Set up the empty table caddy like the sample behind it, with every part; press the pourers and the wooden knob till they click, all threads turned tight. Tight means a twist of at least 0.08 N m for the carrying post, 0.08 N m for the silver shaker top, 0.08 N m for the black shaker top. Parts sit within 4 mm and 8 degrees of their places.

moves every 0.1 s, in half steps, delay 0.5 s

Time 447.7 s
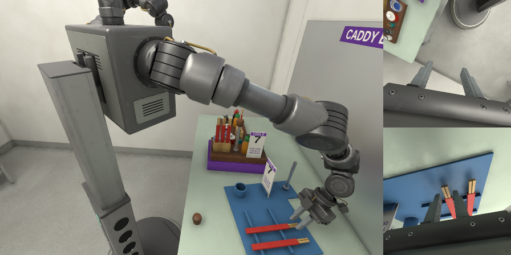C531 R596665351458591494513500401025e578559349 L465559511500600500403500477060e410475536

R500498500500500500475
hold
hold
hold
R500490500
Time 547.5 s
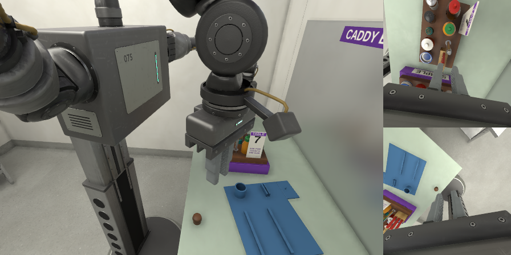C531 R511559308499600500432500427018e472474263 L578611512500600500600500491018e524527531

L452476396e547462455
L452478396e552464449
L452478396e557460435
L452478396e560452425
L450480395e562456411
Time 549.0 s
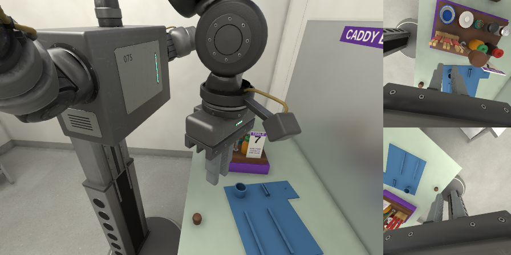C531 R511559308499600500432500427018e471474263 L539604428500600500600500491018e561509474

L459564416
L459564416e476558394
L461564417e470560404
L461564417e465570418
L461564417498500499500e457574422
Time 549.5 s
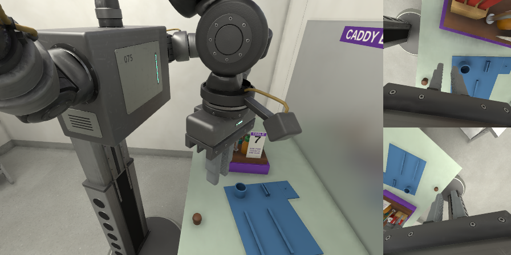C531 R511559308499600500432500427018e471474263 L529620408499600500600501491018e565523448

L461564417e453564424
L461564417
L463562421
L467554429
L475544445498502499500
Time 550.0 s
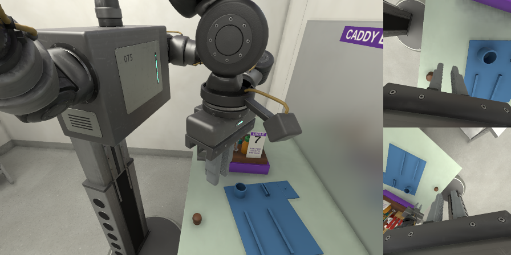C531 R511559308499600500432500427018e471474263 L517640382499600500600501491018e555545416

L484532464e468536479
L491520479e481534496
hold
hold
hold
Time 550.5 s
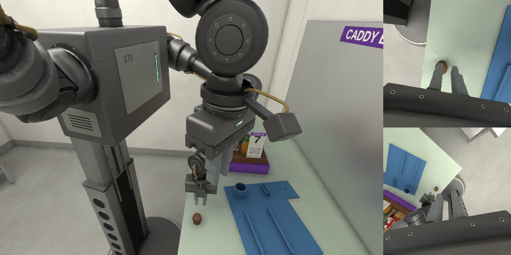C531 R511559308499600500432500427018e471474263 L507656361500600500600500491018e542558400

hold
L498500499500500500538
hold
L499500502
hold
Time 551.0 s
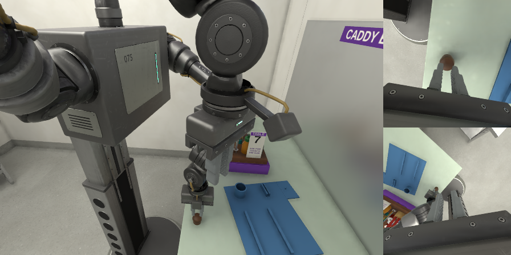C531 R512559308499600500432500427018e471474263 L505660357500600500600500490018e539562399

hold
hold
L500508500
L500528500500498500500
L500542500
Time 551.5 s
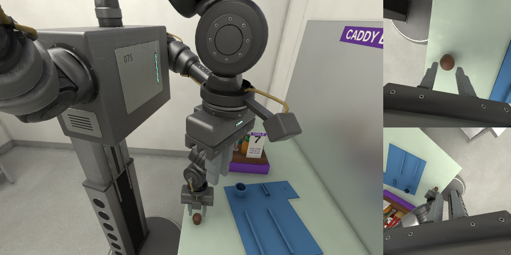C531 R511559308499600500432500427018e471474263 L505660357500600500600500490046e539562399

L500544500e483540510
L500534500e486538512
Le493522507
hold
L500500500
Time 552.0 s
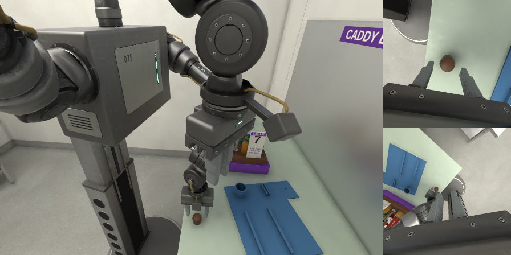C531 R511559308499600500432500427018e471474263 L505663357500600500600500491056e538564399

hold
L500500500500500500460
L500500500500500500460
L500500500500500500460
L500500500500500500460
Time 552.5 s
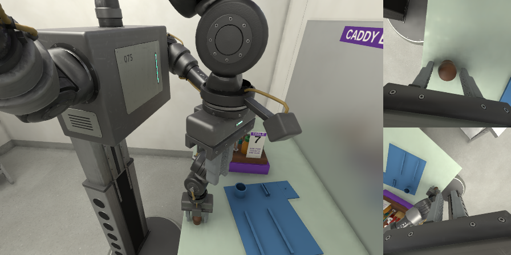C531 R511559308499600500432500427018e471474263 L505670357500600500600500491056e536571401

L500498500500500500461
hold
L500494500
L500484500
L500468503
L502454504
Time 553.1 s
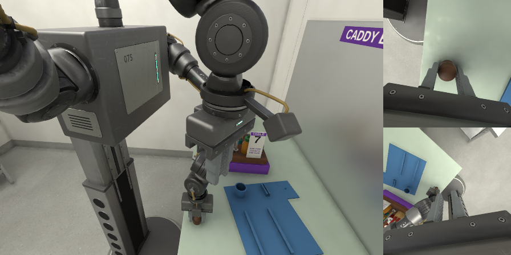C531 R511559308499600500432500427018e471474263 L505670357500600500600500491036e536571401

L504452508
L506458519
L514462532
L520462547e535470533
L526458556e543450533
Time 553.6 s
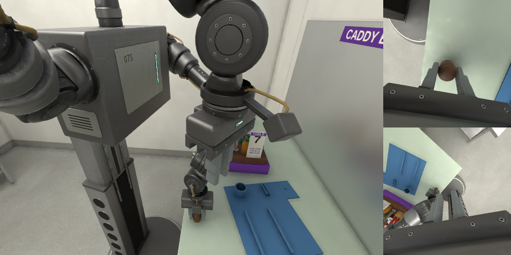C531 R511559308499600500432500427018e471474263 L505663358500600499600500491036e538567402

L527452559e544440534
L525446560e543434536
L527442562e537426534
L527442559e536432543
L527442559
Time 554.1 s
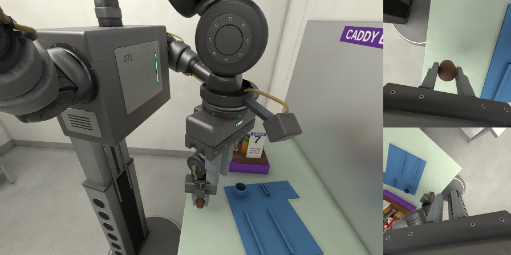C531 R511559308499600500432500427018e471474263 L509653366500600499600500491036e545562406

L525442560
L527442562
L528442560
L527442559
L525442558
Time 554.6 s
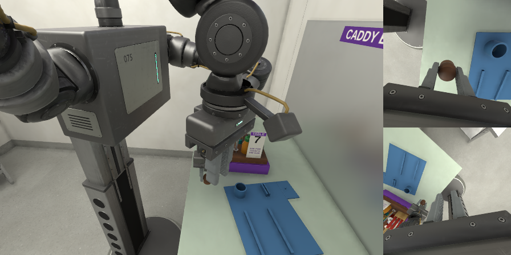C531 R511559308499600500432500427018e471474263 L516638382500600499600500491036e556543417

L527442559
L527442559e504432572
L527442559e497416572
L527442559e489420573
L527440559e485434585
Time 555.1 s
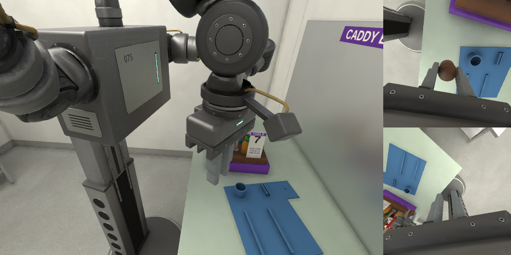C531 R512559308499600500432500427018e471474263 L524622398500600499600500491036e563529435

L525442560e480446592
L527444559
L527442559
L527442559
L527446562
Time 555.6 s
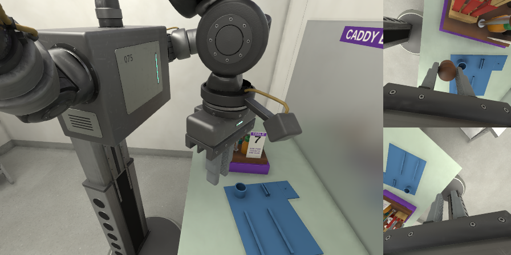C531 R511559308499600500432500427018e471474263 L532604416500600499600500491036e562507460

L528454564
L531468567e452482584
L533486573e449486577
L535500577
L537510579
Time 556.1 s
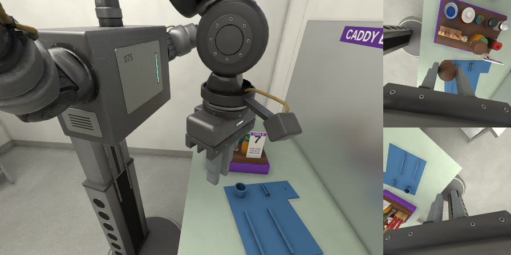C531 R512559308499600500432500427018e471474263 L538590430500600499600500491036e556497481

L535518577
L535522577
L535522577
L534522576e463530545
L534522576
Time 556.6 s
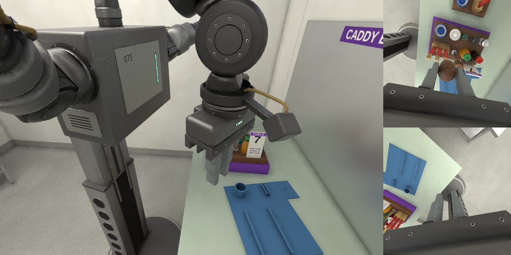C531 R511559308499600500432500427018e471474263 L547585450500600499600500491036e543495506

L535522575
L537522576
L535522577
L537522576
L537524576
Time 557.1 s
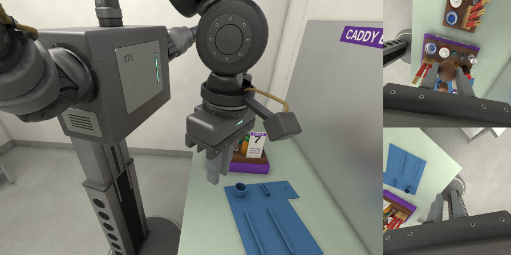C531 R512559308499600500432500427018e471474263 L557591471499600499600500491036e532506522

L535522575
L537522576
L536522573
L532524568
L527532559
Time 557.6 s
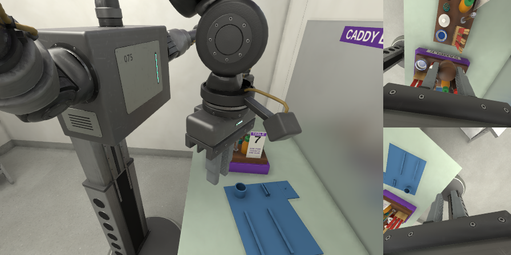C531 R511559308499600500432500427018e471474263 L567597492499600499600500491036e523514531

L522544545
L517550532
L514548522
L509540514501500498500
L506530509e506518499
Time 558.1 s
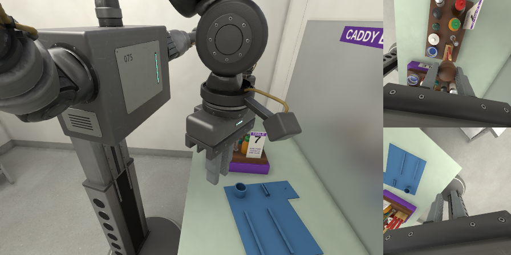C531 R511559308499600500432500427018e471474263 L575604512500600499600500491036e521518532

L504518505
hold
hold
L498498499
hold
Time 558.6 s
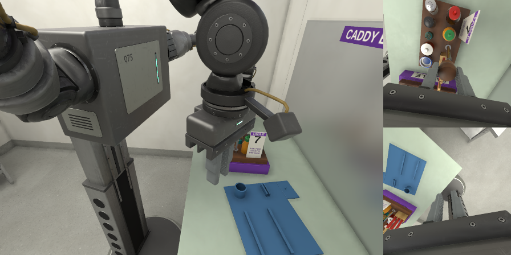C531 R512559308499600500432500427018e471474263 L579616519500600500600500491036e525521531

L500502500
L501506498
L501510498
L501510498
L501510498
L500510500
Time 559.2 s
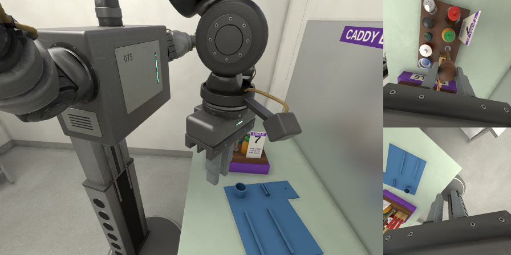C531 R511559308499600500432500427018e471474263 L579618520500600500600500491036e525523530

L500510500
L500510500e502512501
L498510499
hold
hold
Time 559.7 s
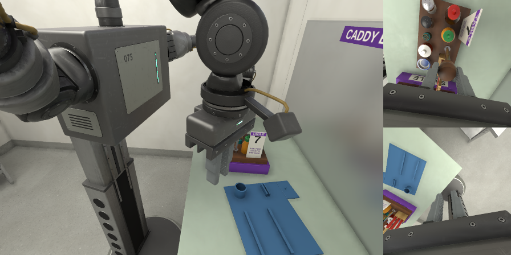C531 R512559308499600500432500427018e471474263 L580620519500600500600500491036e526524530

hold
hold
L498506499
L498510499
L497514500
L499520502
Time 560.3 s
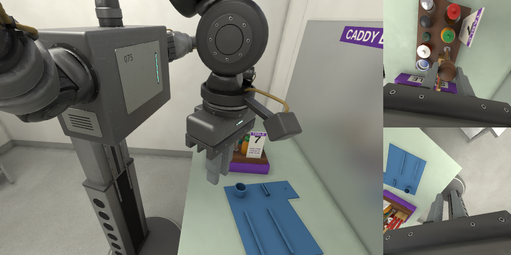C531 R512559308499600500432500427018e471474263 L580622519500600500600500491036e526526530

L497522500
L500502500
hold
hold
hold
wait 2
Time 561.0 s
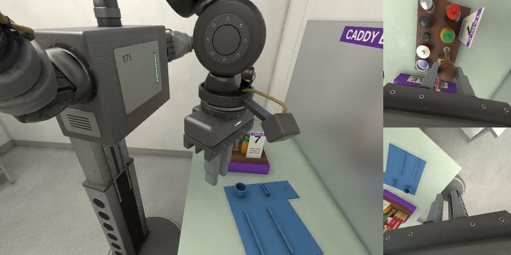C531 R511559307500600500432500427018e471474263 L580623519501600500600499491036e526526529

L498496499
L498494499
L498492499
hold
hold
